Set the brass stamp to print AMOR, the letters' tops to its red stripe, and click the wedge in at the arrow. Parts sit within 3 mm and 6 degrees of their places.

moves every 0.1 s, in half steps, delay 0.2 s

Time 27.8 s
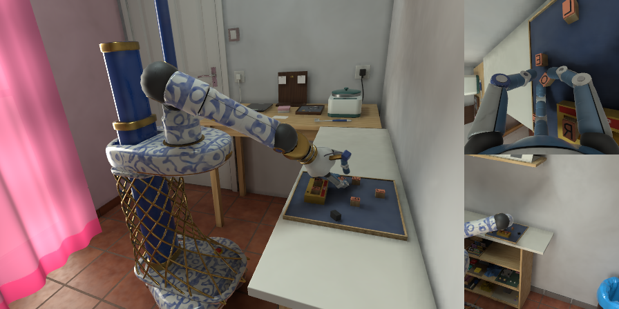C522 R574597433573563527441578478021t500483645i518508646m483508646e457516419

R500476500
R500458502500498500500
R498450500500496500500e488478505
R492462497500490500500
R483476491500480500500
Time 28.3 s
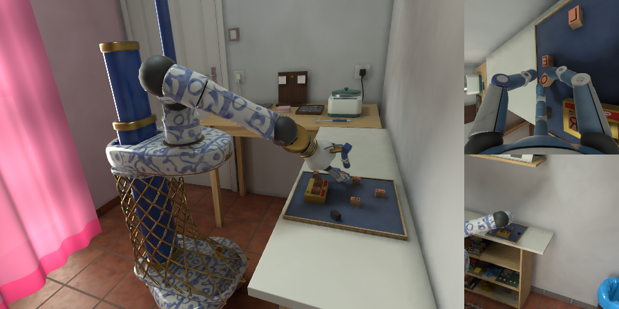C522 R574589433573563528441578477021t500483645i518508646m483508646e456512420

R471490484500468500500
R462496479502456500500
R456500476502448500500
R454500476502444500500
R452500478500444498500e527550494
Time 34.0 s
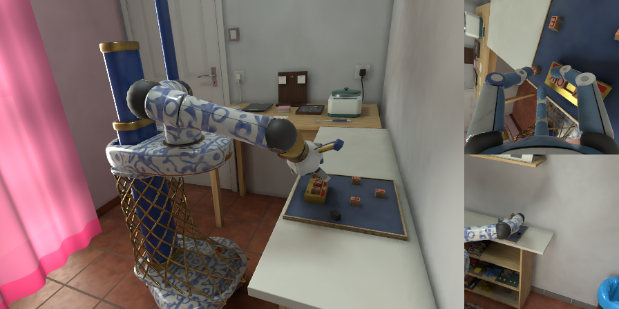C522 R554588430556564553453577457035t500475647i522513646m478513647e444523417

R499500538500564498500
R501502538500566498500
R501502538502564500500
R501502536502564500500
R501500534500564500500
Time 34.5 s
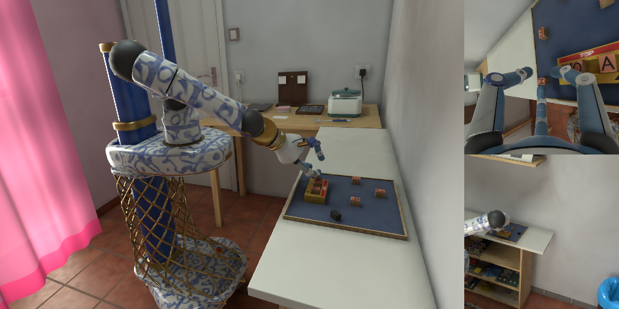C522 R555588439576563514438578489035t500475647i522513646m478513647e444498426

R503500534498564500500
R503506534498560502500
R502514528498554502500
R500520522498540502500e584502529
R499522514498524502500e559512515
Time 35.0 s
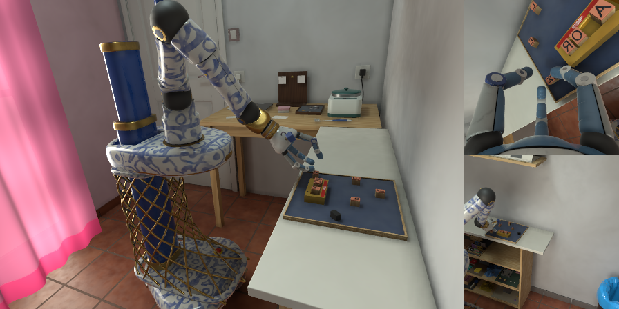C522 R556589446573563474442578522035t500475647i522513646m478513647e469483438

R499516508500512502500
hold
hold
hold
R504504500
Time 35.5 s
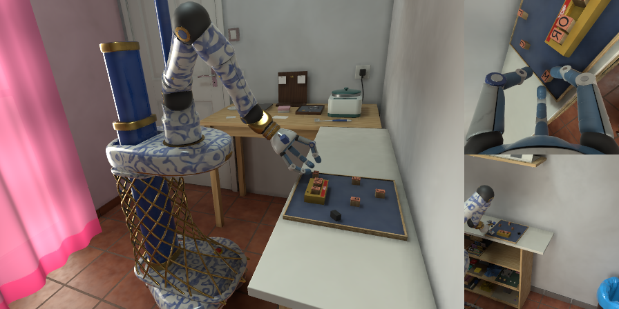C522 R555592448569563465444578528035t500475647i522513646m478513647e477485440

R508508501
R512512499
R514516497
R512514495
R508510497t500503500i498499500m503498500
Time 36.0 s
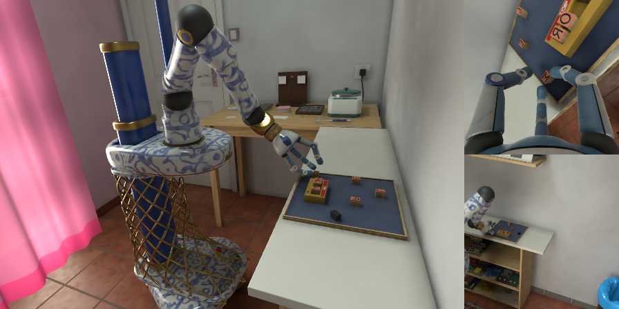C522 R558594447569563465444578528035t500475647i522513646m478513647e479487439

R504506498t500509500i493496500m508496500
R502504498t500505500i497498500m503498500
Rt500504499i495497499m505497498
Rt500502498i496498498m505498497
Rt500503499i495497498m506497498
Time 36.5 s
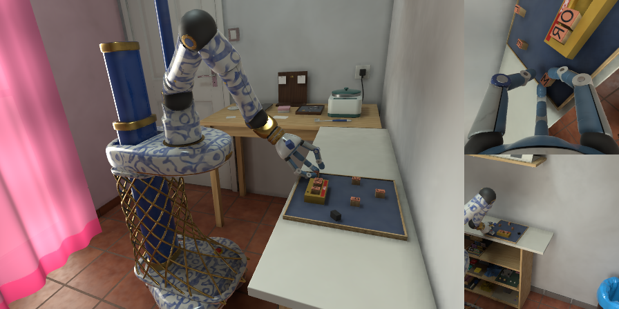C522 R559596447569563465444578528024t500481647i518510646m482510647e480489438

hold
hold
Ri495499499
R500498500
R500490500
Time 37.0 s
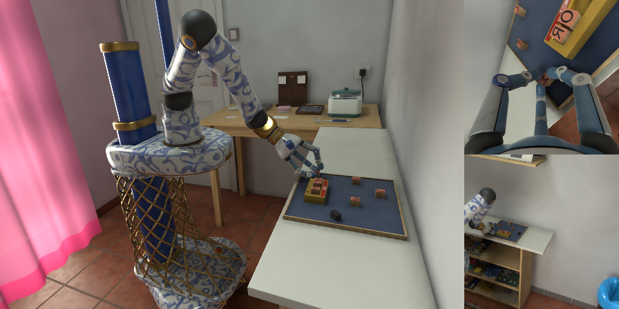C522 R559596447569563465444578528020t500484645i518508646m483508646e480489438

R500480500
R500460500
R500450500500498500500
R499456494500490500500
R497474486500478500500
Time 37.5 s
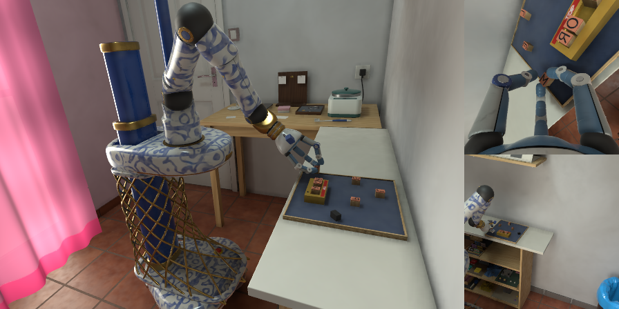C522 R559589446570563465444578528020t500484646i518508646m483508646e477482442

R494488473500462500500
R491496465500448500500
R489498461500442498500
R489500459500438498500
R490498457500436500500
